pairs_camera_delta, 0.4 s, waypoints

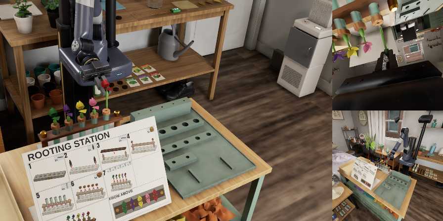R -223 -73 1466, 47 79 -40, 84 -26 48, 12. Base. Camera 1019, 8 -81 -58

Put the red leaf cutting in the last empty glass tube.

position x=-3 y=+13 z=+11 rotation rx=+0.6 ry=-0.2 rz=+0.4 grip=-12 | base forward=+0 left=+0 turn_left=+0.0
